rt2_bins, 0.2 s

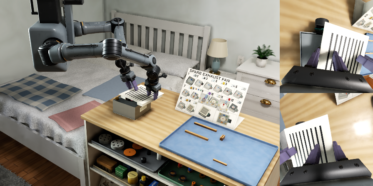R 598 -67 160, 3 38 -93, 69 -68 -26, 44. L 480 49 157, 39 2 -92, 69 -67 27, 44. Base. Camera 444 -1761 1004, 4 90 -44, 100 -4 2

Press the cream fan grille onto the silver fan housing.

0 130 132 126 128 128 149 140 122 122 127 128 127 149 139 128 128 128
